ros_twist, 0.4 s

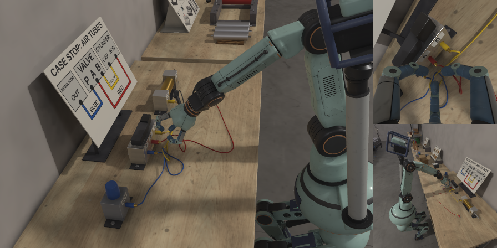R 523 60 87, 64 -6 -77, -76 -17 -62, 28, tips 0 -22 132, 19 11 132, -19 11 133. Base. Camera 224 961 856, 19 -77 -61, -98 -19 -6

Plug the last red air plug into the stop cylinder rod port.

twist: {linear: {x: -0.013, y: 0.000, z: 0.017}, angular: {x: 0.00, y: 0.00, z: 0.00}}
gripper: {position: 0.028}
thumb: {thumb_x: 0.000, thumb_y: 0.000, thumb_z: 0.000}
index: {index_x: 0.000, index_y: 0.000, index_z: 0.000}
middle: {middle_x: 0.000, middle_y: 0.000, middle_z: 0.000}
cmd_vel: {linear: {x: 0.000, y: 0.000}, angular: {z: 0.000}}
